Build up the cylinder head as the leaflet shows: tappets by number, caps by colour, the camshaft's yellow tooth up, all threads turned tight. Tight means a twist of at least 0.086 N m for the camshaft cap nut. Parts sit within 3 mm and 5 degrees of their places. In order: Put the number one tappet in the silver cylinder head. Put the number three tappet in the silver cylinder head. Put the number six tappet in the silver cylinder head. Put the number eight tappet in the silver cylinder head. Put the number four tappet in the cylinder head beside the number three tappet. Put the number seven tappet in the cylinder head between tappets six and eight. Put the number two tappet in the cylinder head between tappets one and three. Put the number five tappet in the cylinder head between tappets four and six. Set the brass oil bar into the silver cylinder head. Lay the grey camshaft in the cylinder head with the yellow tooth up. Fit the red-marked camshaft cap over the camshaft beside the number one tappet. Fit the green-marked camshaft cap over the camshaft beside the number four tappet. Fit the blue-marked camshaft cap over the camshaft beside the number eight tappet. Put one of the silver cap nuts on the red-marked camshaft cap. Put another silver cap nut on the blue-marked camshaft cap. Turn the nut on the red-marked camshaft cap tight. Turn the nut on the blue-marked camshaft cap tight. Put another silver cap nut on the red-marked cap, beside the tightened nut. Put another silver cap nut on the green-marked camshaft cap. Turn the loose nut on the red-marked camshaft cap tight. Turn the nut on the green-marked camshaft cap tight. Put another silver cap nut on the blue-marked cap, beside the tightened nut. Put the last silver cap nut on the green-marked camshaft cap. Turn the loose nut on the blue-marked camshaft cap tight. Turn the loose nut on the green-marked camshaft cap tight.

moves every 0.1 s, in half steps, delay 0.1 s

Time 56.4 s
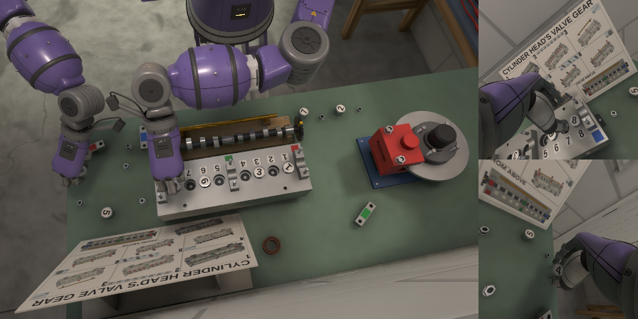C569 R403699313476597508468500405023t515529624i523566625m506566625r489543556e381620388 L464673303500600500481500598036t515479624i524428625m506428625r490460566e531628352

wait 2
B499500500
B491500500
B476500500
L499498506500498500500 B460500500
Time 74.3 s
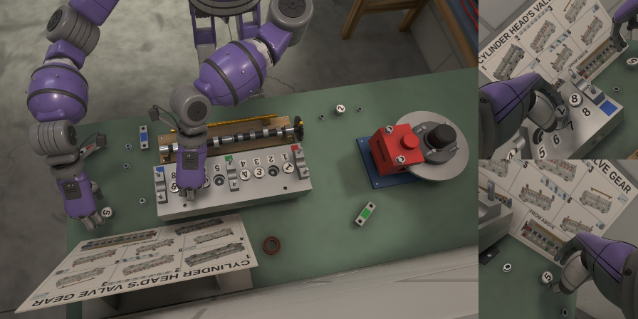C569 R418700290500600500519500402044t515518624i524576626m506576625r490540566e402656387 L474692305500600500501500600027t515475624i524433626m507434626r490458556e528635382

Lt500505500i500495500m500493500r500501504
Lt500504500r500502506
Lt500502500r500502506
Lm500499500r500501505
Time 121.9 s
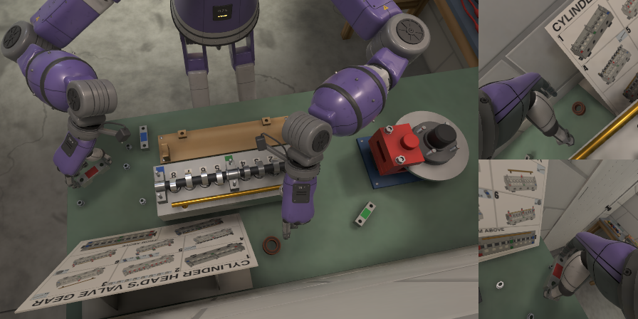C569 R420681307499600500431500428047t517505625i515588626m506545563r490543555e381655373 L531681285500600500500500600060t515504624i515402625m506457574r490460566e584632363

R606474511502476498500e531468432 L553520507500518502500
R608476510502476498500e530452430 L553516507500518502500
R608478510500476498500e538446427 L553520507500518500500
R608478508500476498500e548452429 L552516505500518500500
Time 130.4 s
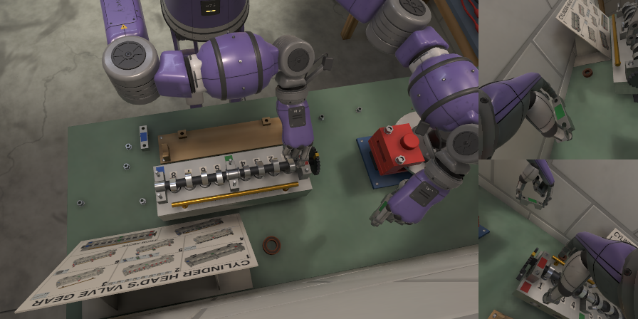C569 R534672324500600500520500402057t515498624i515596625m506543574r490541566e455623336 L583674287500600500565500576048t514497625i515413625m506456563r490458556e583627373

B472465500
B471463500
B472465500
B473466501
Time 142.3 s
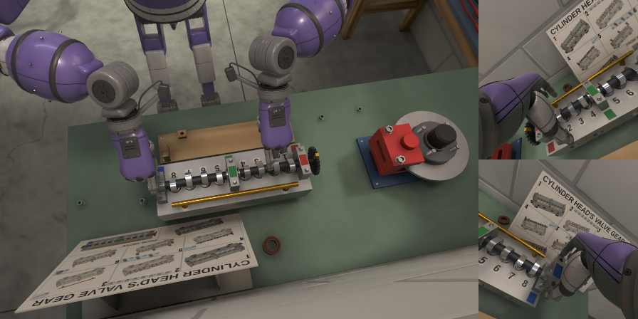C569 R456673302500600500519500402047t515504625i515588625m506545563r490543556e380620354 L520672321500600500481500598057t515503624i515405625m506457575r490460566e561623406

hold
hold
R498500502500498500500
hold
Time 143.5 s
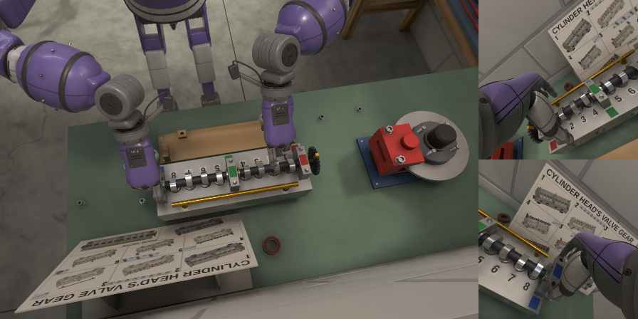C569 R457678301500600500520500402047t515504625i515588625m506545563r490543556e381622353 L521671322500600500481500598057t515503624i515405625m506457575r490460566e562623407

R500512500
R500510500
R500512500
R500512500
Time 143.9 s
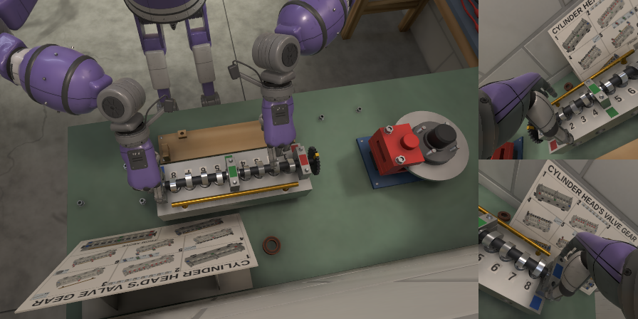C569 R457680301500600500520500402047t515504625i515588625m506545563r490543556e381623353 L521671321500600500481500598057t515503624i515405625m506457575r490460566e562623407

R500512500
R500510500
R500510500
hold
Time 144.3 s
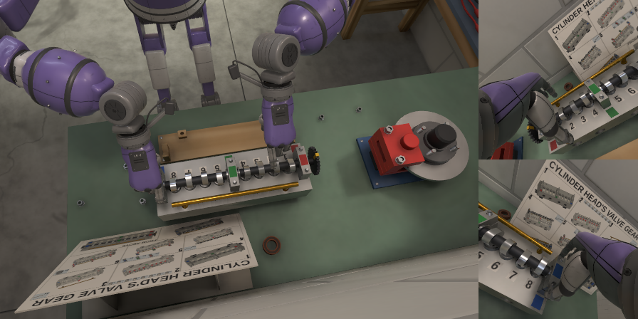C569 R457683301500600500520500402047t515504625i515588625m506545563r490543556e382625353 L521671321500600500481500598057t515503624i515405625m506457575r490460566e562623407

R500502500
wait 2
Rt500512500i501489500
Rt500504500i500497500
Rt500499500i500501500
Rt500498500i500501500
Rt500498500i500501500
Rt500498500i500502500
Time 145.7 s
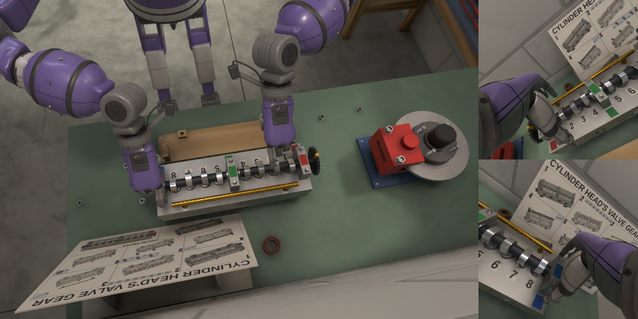C569 R457684301500600500520500402056t514498625i515595625m506543568r490541561e382625353 L521671322500600500481500598057t515503624i515405625m506457575r490460566e562623407

R500480500m500501504r500500503 L518500519500504500500t500491500i500509500
R498466502t500503500i500497500 L536504535500510502500t500488500i500512500
R486464511t500508500i500491500 L551516549500516502500t500489500i500512500
R472480520t500511500i500488500e467482509 L559530557500518500500t500489500i500512500
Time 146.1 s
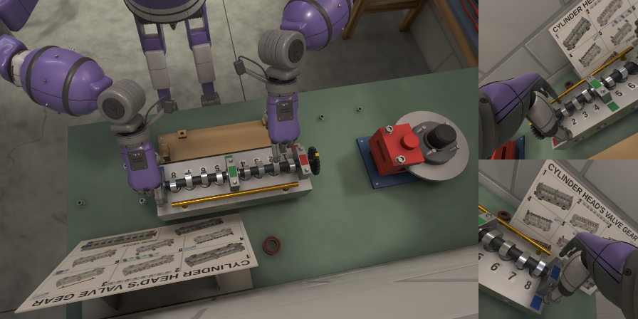C569 R456680301500600500520500402055t515499625i515595625m506543574r490540565e381623353 L524671325500600500484500599045t515495624i515413625m506457575r490460566e564623412

R457504529t500511500i500488500 L562540563500520500500t500490500i500512500
R452528533t500510500i500488500 L559540559500520500500t500490500i500512500
R450540535t500510500i500488500 L561544559502520500500t500491500i500505500
R452544535t500509500i500488500 L561544559502518500500t500501500i500502500
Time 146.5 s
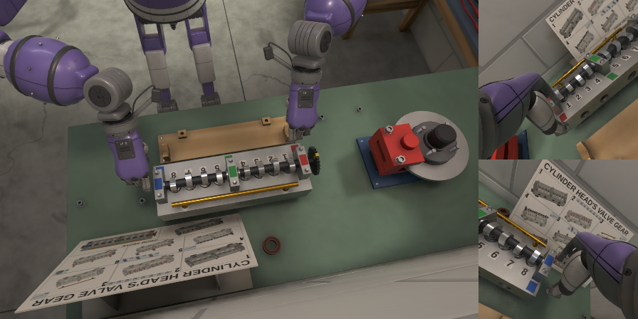C569 R449680306500600500520500402035t515512625i515580625m506543574r490540566e373622356 L536678337500600500498500600025t515482625i515428626m506457575r490460566e571625429

R452544535t500509500i500494500 L561544559500518500500t501496499i501508499m500500499r500500499
R452546535t500501500i500498500 L562546561500520500500t500498500i500502500m500499500r499500500
R452544535t501504499i501493499 L562548561500520500500t500495500r500500501
R454544532t501502500i500498500e457514527 L559546557500520500500t500497500i500502500r500500501
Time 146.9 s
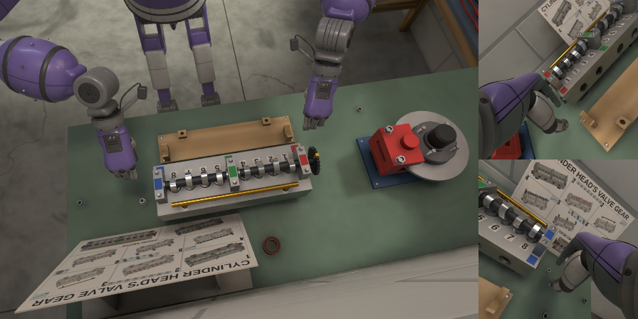C569 R439689314500600500520500402020t514521625i515570626m506543574r490540566e362627361 L549688349500600500511500599017t515477624i516434625m506457574r490460566e573626444

R452544533i500498500e461510527 L561548557500520500500t501491498i501509498m500500498r500499498
R454544532t501508498i501493498m500500499r500500499 L561548557500520500500t500499500i500499500m500501500r500500499
R457540531t500502500i500501500m500500501r500500501 L556544554502518500500
R465534526t499501500m500500501r500500501 L549536547500516500500m500500501r500500501
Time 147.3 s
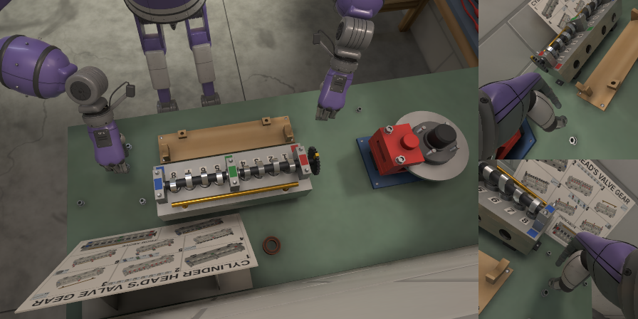C569 R429698320500600500520500402015t515525624i516565625m506543574r490540565e354630367 L561698361500600500525500597009t516471623i516438624m507456573r490459565e573625454

R479520515 L528522527
L510510510
hold
hold
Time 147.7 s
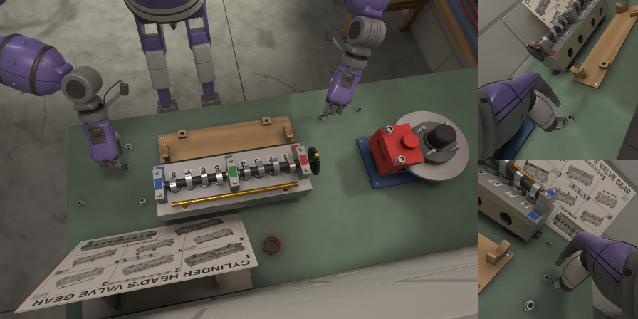C569 R424703324500600500520500402015t515526624i516568625m506543575r490540566e350632370 L568702367500600500532501595015t515474624i515432625m507456574r490460566e573625457

hold
R500504500 L500504500500502500500
R500526500500492500500 L500526500502514500500
R500550500500484500500 L502550498502528500500
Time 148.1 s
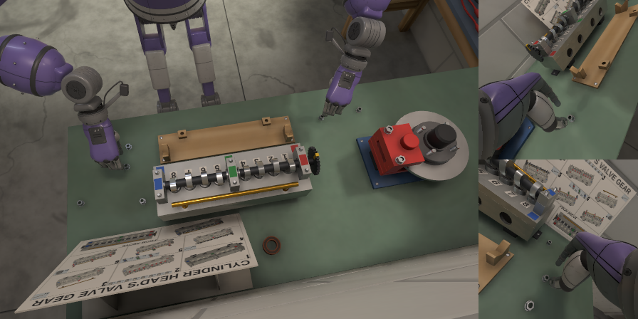C569 R424703324500600500520500402015t515526624i516568625m506543575r490540566e350632370 L568703367500600500533500594015t515474624i515432625m507456574r490460566e573625457

R498556500502480500500 L502556498500536500500
R498546500500482500500 L502546498500534500500
R498530500500488500500 L500530500500522500500
R500518502 L500516500
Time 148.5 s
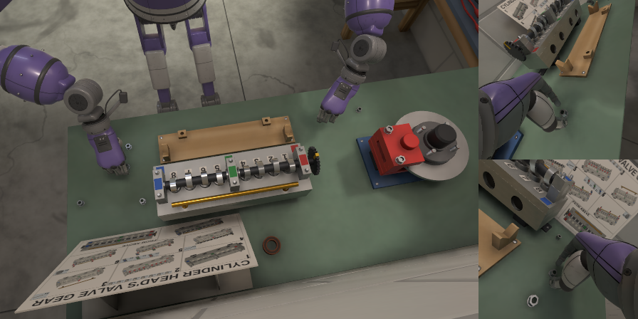C569 R424713324500600500533500405015t515526624i516568625m506543575r490540566e350636371 L568713367500600501554500584015t515474624i515432625m507456574r490460566e573629450

L500508502
hold
hold
Rt500502500i499498500 Lt500497500i500503500
Rt501505500i500495500 Lt500495500i500505500
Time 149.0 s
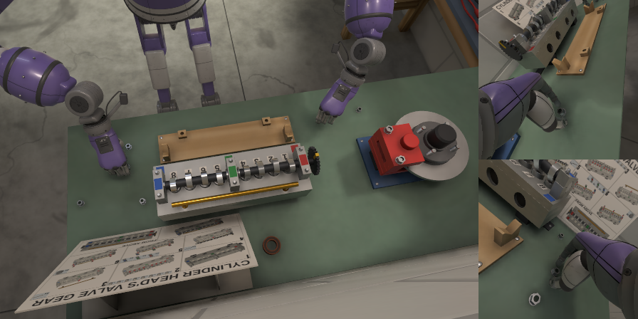C569 R424715324500600500534500406015t515526624i516568625m506543575r490540566e350637371 L568715367500600501555500584015t515474624i515432625m507456574r490460566e573630448

Rt500504500 Lt500495500i500505500
Rt500504500i500495500 Lt500495500i500505500
Rt500503500i500495500 Lt500496500i500505500
Rt500503500i500495500 Lt500496500i501505500
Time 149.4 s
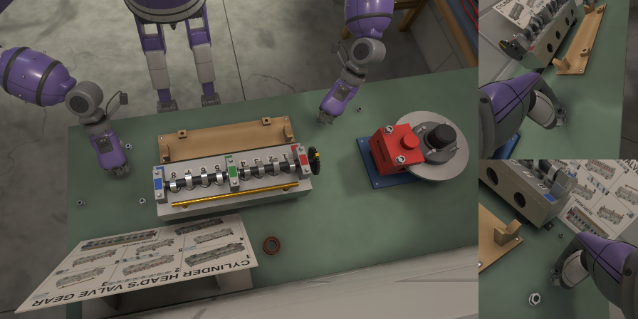C569 R424715324500600500534500406007t515531624i515562626m506543575r490540566e350637371 L568715367500600501555500584006t515468624i515438626m507456574r490460566e573630448

Rt500504500i501494500 Lt500496500i501506500
Rt500504500i501494500 Lt500499499i500502499
Rt500501500i500497499 Lt500495498i500506498m500500499r500500499
Rt501506498i501494497m500500498r500500498 Lt501490496i501509496m500500497r500500497
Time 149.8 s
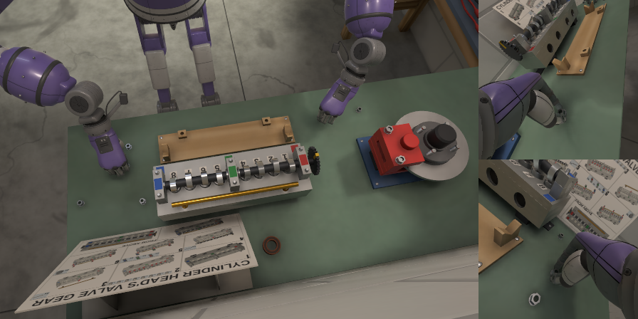C569 R424715324500600500534500406003t515533625i516558626m506543575r490540566e350637371 L568715367500600500555500584003t515467624i516442626m507456574r490459566e573630448

R500502500t501510497i502490496m500500497r500500497 Lt501488496i502511496
Rt501512496i502490496m500500497r500500497 Lt501489497m500500497r500500497
Ri502489496m500500497r500500497 Lm500500497r500500497
Rm500500497r500500497 Lm500500497
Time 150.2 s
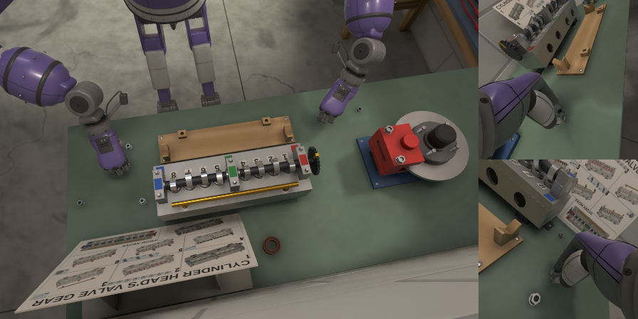C569 R424715324500600500534500406001t515534624i516557625m506543572r490541563e350637371 L568715367500600501555500584001t515465624i516442625m507456571r490459562e573630448

Rm500500497r500500497 Lm500500497r500500497
Rm500500497r500500497
Lm500500497r500499497
R500496500m500500497r500501497 L499496496
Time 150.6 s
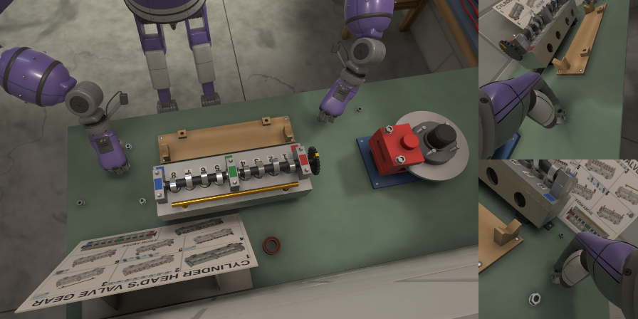C569 R424715324500600500534500406001t515534624i517557625m506544568r490541559e350637371 L568715367500600501555500584002t515465624i516442625m507456568r490459559e573630448

R502482498e500486498 L495476487500494500500t502489497m500500497r500499498
R504466497500498500500t502511497m500500497e498476498 L489452476500486500500
R513452493500496500500m500500497r500501499 L483436459500476500500m500499498r500499499
R522446489500496500500 L476432444500466500500
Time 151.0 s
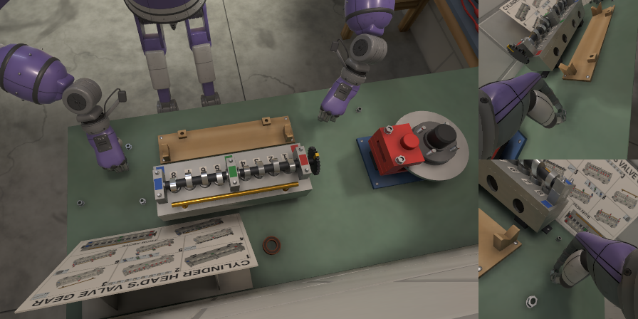C569 R425710324500600500534500406002t515534624i517557625m507544565r490542557e350634371 L567709364500600501549500587002t515465624i516442625m507456564r490458557e573629449

R531442483500494500500 L474432436500462500500
R533444481500494500500m500501499r499501499 L474434436500462500500e501486475
R537444480500494500500 L474434434500462500500
R539446480500494500500 L474434434500462500500
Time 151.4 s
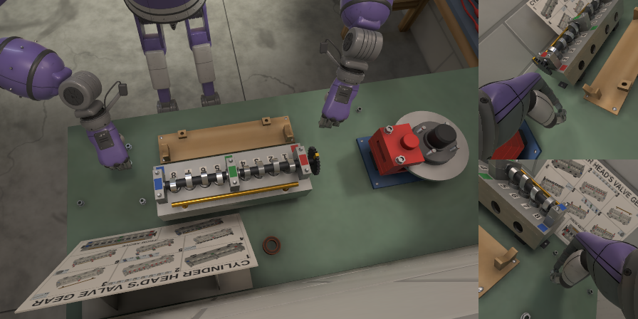C569 R431699320500600500538500407002t516534624i517557625m507544563r490543556e352630368 L561695351500600501525499597002t515465624i516442625m507455564r490457556e573626445

R543444479500494500500e530468475 L472434432500462500500
R540446477500494500500 L474438432500462500500
R540446477500494500500 L471438430498462500500
R542446477500494500500 L471440428498462500500
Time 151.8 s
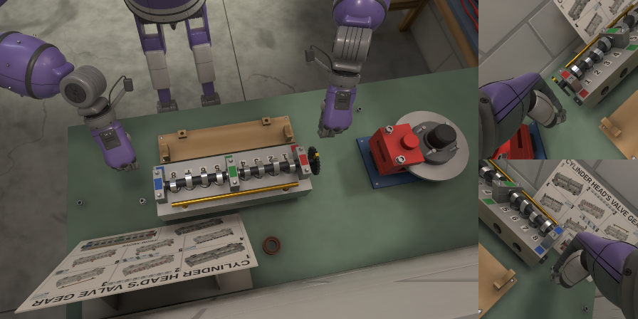C569 R439688316500600500542500409002t516534624i517557625m507545562r489543556e358624363 L556682337500600501499499600002t515465624i516442625m507455564r490457556e573624435

R544450477500494500500 L470442426500462500500e477478421
R546452476 L470450425500462500500e470474412
R548454474500496500500 L467460421500462498500
R544462475500494500500 L468484425500464498500
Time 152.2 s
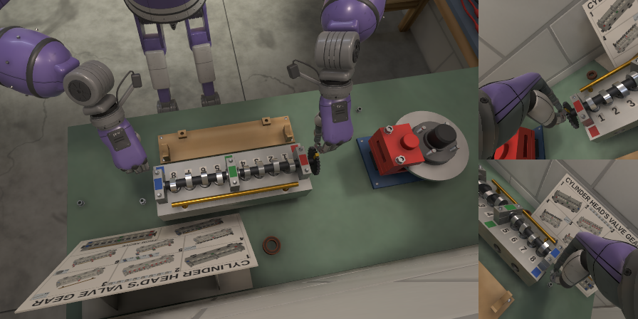C569 R448677311500600500545501411002t516534624i517557625m507545562r489543556e366619359 L550670322499600500473500596002t515465624i516442625m507455564r490457556e568620419

R537486480 L475518440500468500500
R522514489 L486552464500474500500
R511520496 L495550487
L500518498498496498500
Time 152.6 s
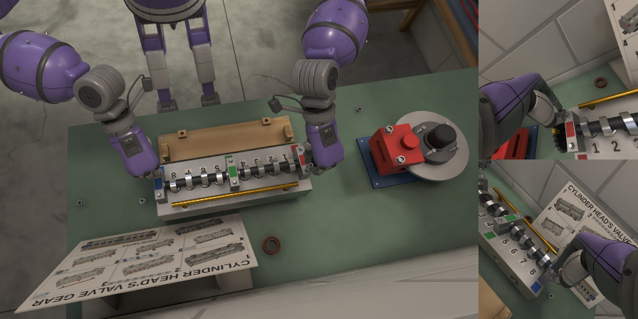C569 R455676308500600501547501412002t516534624i517557625m507545562r489543556e373618356 L545676311500600501453499588002t516465624i516442625m507455564r490457556e560621405

R500500500
R498502500500498500500
hold
hold
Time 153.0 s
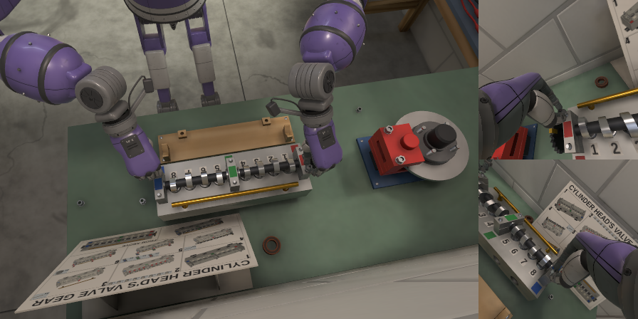C569 R455676308500600500548501412002t516534624i517557625m507545562r489543556e373619356 L545676311500600500453500588002t516465624i516442625m507455564r490457556e560622404

hold
L500502500
R500504500 L498504500
R500508500 L498508500
R500512500 L500512500
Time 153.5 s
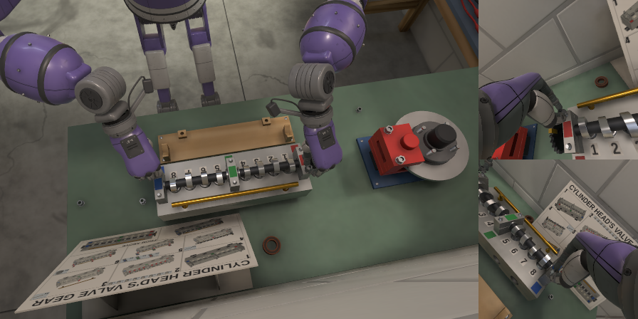C569 R455677307500600500548500412002t516534624i517557625m507545562r489543556e373619356 L545677311500600500453500588002t516465624i516442625m507455564r490457556e560622404

R500510500 L500510500
hold
hold
hold
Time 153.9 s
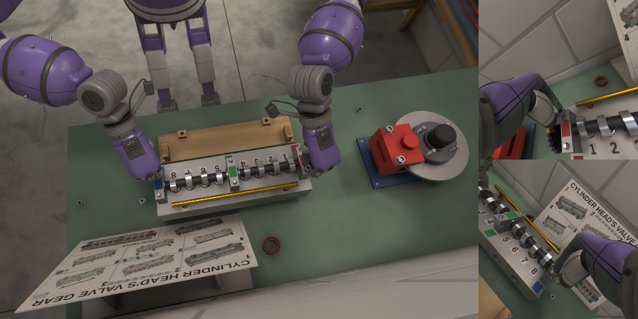C569 R455678307500600500548500412003t516533624i517557625m507545562r489543556e373620356 L545678311500600500453500588003t516466624i516442625m507455563r490457556e560623404

Rt502512497i501490497
Rt502508498i501493498 Lt501492498i501507498m500500499
Rt500502499i500498499 Lt500498499i500502499m500500499
Rt500499500i500501500 Lt500501500i500499500m500500501
Rt500499500i500501500 Lt500501500i500499500m500500501
Rt500498500i500502500 Lt500502500i500498500
Rt500498500i500502500 Lt500502500i500498500
Rt500497500i500503500 Lt500503500i499497500
Rt500499500i500504500m500499503r500499503 Lt500501500m500500502r500501503
Ri499503500m500499504r501498506 Lt500501500r500501505
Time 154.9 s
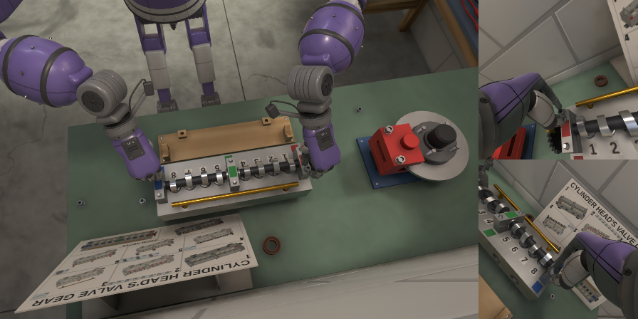C569 R455679307500600500548501412008t516530624i516560625m507545562r489543556e373620356 L545678311500600500453500588008t515469624i516439625m507455564r490457556e560623404

Rm500499508r501497507 Li500499500m500502505r500502506
R505500503t499501500i499501500m500500505r500498506 L496500499i500499500m499501504r500501505
R519498514m500500503r500499504 L480500490r500501504
R528498525m500500502r500500503 L470498482m500501504r500500503
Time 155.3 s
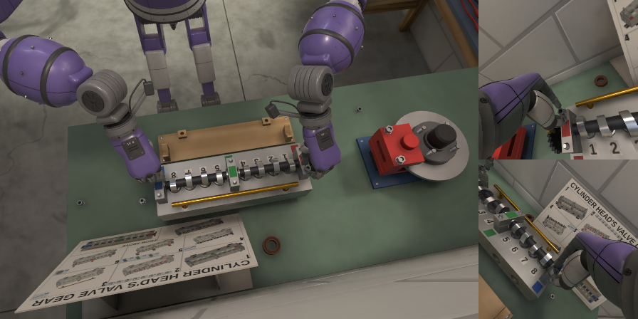C569 R455678308500600500548501412009t516530624i516563625m507543570r490540563e373620356 L545678311500600500453500588009t515470624i515437625m507457568r490459563e560623404

R503498522e496494501 L494498481m500501504
R472500512m500500502e471492510 L527500490r500500501e500494498
R453500491m500500502 L545500511m500500502
R457498472m500500502 L543498530m500499502
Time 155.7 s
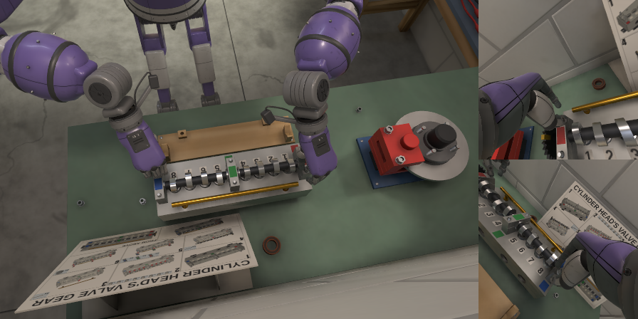C569 R456678311500600500548501412008t515530624i515564625m507543571r490540566e372619356 L544678308500600500453500588009t516470624i515436625m506457572r490460566e558623401

R473502457m499500502 L527502539500498500500t494497499
R507500466i500494499 L493500534t496495499
R536500484i500499500 L464500514t499499500
R549500508 L453500491
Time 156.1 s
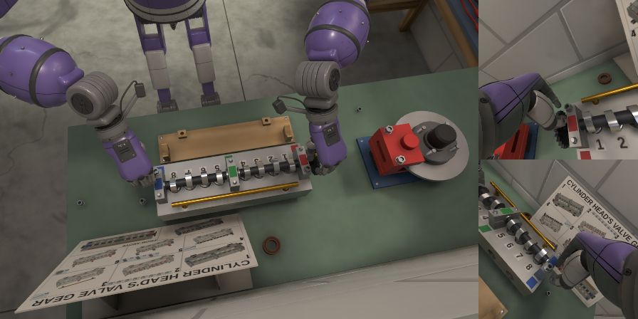C569 R452678305500600501548501412008t515530624i515564625m506543574r490540566e371620357 L548678315500600500452500588009t515470624i515436625m506457574r490460566e562623408

R541502528 L459502470
R525500540t506503500e506494499 L471502459
R490500533t505505499e479492508 L508502468i501505499
R464500516t501501500e464496514 L536498484i500501500
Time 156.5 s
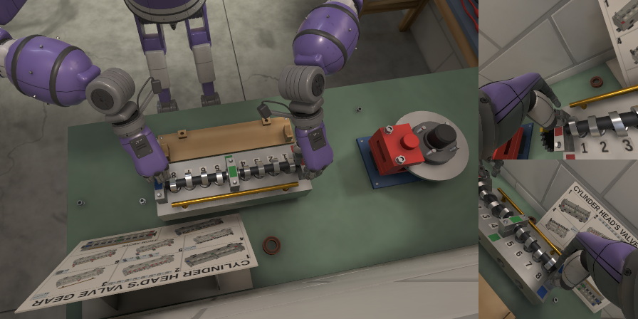C569 R459678309500600501548501412009t514529625i516564626m506543574r490540566e376620355 L541679310500600500452500588010t515470624i515435626m506456574r490460566e558623402

R453502491e462500514 L545500511
R459500472 L543500530
R473502457 L527502539t495497499
R508500468i500495499 L490500533t497496499e515492525
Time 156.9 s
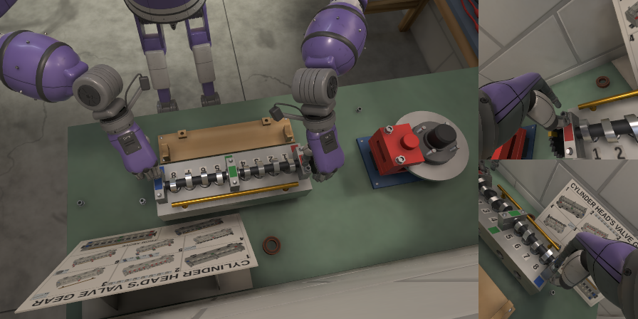C569 R451678309500600500548500412011t515530625i516568626m506543574r490540566e370619357 L548678311500600500452500588012t517473625i515436626m506456574r490460566e560623405

R536500486i500498500 L464500514t500499500
R549500508i500499500 L453500491
R541502528 L459502472
R523500540 L473500461
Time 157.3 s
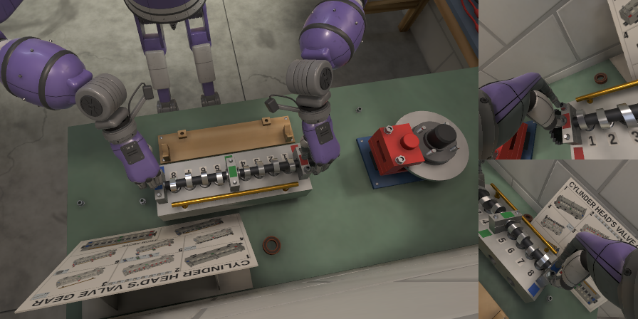C569 R456678306499600501548501412012t510526625i516563626m506543574r490540566e375619355 L544678314500600500452500588011t515470624i514432626m506456574r490460566e561622406

R490500533t503505499 L508500468i501506499
R464500516t501501500 L536500484i500501500
R453500491e464494514 L547500511
R459500472 L543500530
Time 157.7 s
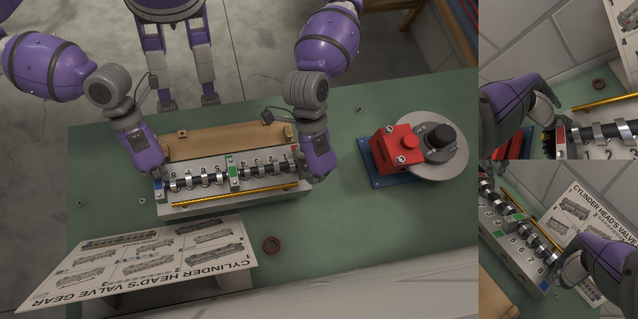C569 R456678311500600500548500412008t515530624i516563626m506543574r490540566e372620356 L544679308500600500452500588009t516471625i515437626m506456574r490460566e558623401

R473502457 L525500540t495496499e524494536
R505500466 L490498533t497496499
R536500484 L464500514
R549502508 L455506491
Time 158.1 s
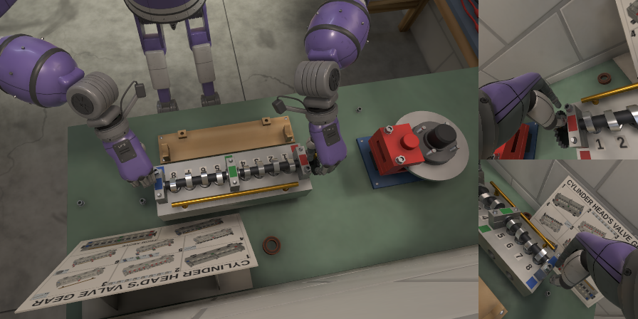C569 R452678305500600500548500412009t515530625i516564626m506543574r490540566e371619357 L548678315500600500452500588009t515470624i515436626m506456574r490460566e562622408

R541500528 L461500469
R523500540t505505499 L471500461t501500500i501505499
R488500533 L508500468
R464498516i499500500 L536500484
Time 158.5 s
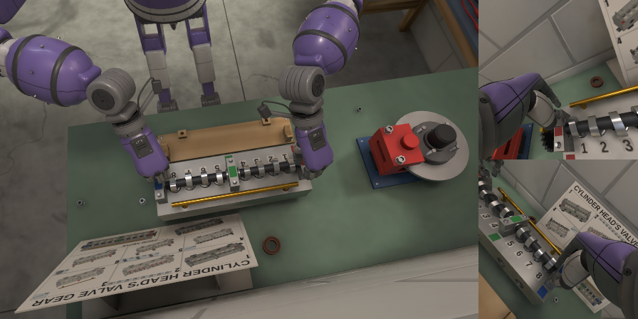C569 R459679310500600501548501412010t515529625i516563626m506543574r490540566e376619355 L541679310500600500452500588009t515470624i515436626m506456574r490460566e558623402

R453500491 L549500510
R459500472t500499500 L543500530t499500500
R471502457e494496501 L527500539t494497499e526492537
R505502466i500495498e519494492 L493500534t495495499
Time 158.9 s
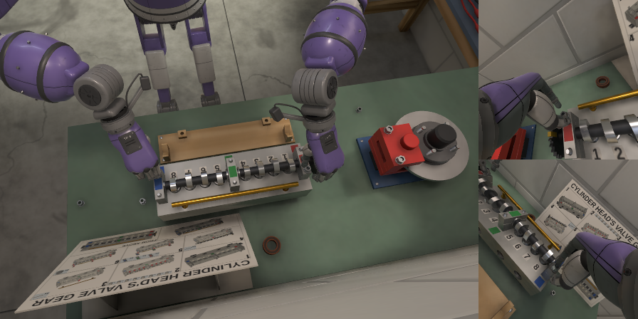C569 R452678309500600500548500412010t515530624i515568627m506543574r490540566e370620357 L548679311500600500452500588013t518474625i515437626m506456574r490460566e560624405

R536500484i500499499 L464500514t499499500
R551498508 L453498491
R539502529 L459502472
R523500540t505505500 L471502459
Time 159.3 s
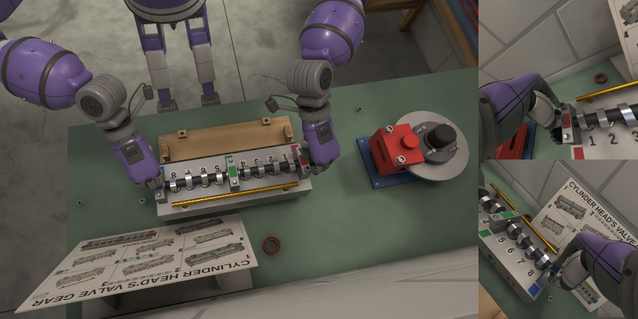C569 R456679306499600501548501412012t511526624i515563625m506543574r490540566e375619355 L545678314500600500452500587011t514470624i514433626m506456575r490460566e561622406

R490500533 L508500468i501505499
R464500516 L536500484
R453500491t499500500 L547500511i499500500
R459500472t500499500 L543500530i499499500
